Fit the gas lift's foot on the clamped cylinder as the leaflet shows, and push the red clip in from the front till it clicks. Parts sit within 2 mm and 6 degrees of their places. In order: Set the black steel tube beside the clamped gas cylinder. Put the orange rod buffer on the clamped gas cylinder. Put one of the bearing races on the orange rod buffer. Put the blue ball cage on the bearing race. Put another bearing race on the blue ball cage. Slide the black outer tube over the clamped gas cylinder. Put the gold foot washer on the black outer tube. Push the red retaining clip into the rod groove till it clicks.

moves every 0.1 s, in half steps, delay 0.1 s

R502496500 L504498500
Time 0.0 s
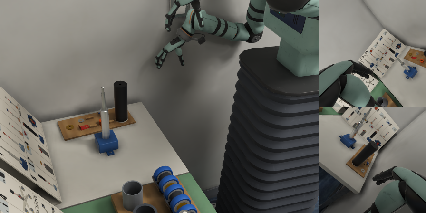C534 R515673578500600500404500474080t513490603i518589604m503590605e600651615 L520599498500600500596500526081t513510603i518411604m503411605e563552432

B501504502
B503513508
B506526517
L502498484 B508538524
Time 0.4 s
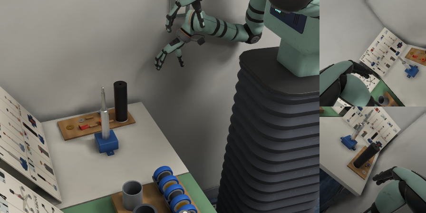C534 R514673574500600499404500472080t513490603i518589604m503590605e599651612 L520599494500600499596500528081t513510603i518411604m503411605e565552428

B510547530
B512554534
B513559537
B512560538
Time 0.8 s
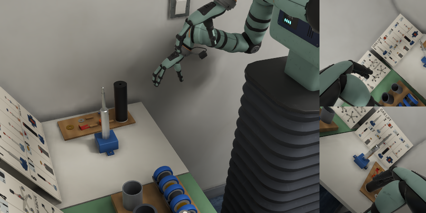C534 R512672540500600500407500463080t513490603i518589604m503590605e593651590 L526599460500600500593500537081t513510603i518411604m503411605e576552403

B511556536
B511551532
B510543527
B507533521
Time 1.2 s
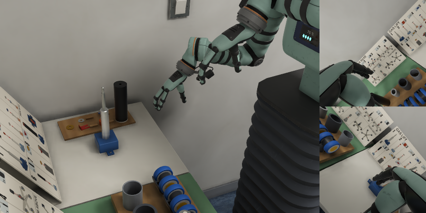C534 R514672501500600500412500453080t513490603i518589604m503590605e589650557 L537599423500600500588500548081t513510603i518411604m503411605e594552370

B504521513
hold
hold
B500500500
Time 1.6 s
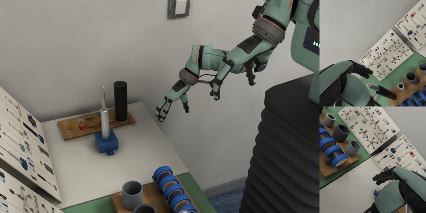C534 R515672493500600501413500450080t513490603i518589604m503590605e589650551 L540599415500600501587500550081t513510603i518411604m503411605e598552365

R497496504
R496488487500498502500e481498503
R489478478500492502500e461488517
R477466475498488502500e440478526
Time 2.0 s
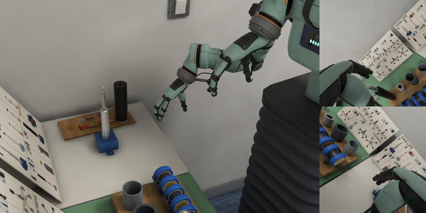C534 R514671493500600500414500449080t513490603i518589604m503590605e587650551 L539599417500600500587500550081t513510603i518411604m503411605e598552364

R465456477496488501500e418466535
R458446484498486502500e399450541
R453432489500486500500e389432543
R448420493500490500500e383406544
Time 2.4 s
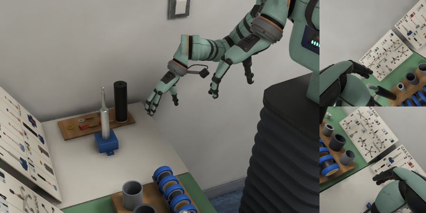C534 R505661488499600499420498441080t513490603i518589604m503590605e569643558 L540599417500600500587500550081t513510603i518411604m503411605e598552364

R447408501504496499500e387384543
R448394513506502497500e398364538
R448384525508508497500e418350537
R452376538506516499500e443346530
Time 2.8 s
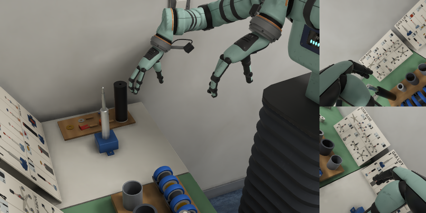C534 R493641490500600503420502440080t513490603i518589604m503590605e544618567 L539599417500600500587500550081t513510603i518411604m503411605e598552364

R461368547504524501500e470344528
R471368550502528500500e492350525
R479372552498532500500e511368520 Le500500500
R489382547496530501500e524390517
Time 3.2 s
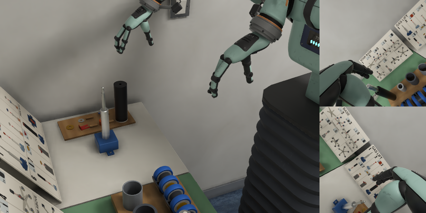C534 R484613500501600505410503456080t513490603i518589604m503590605e537584574 L539599417500600500587500550081t513510603i518411604m503411605e598552364

R498400540494528503500e530414514
R502420533494522503500e529434510
R503446523496516501500e521460507
R504470513e510480501
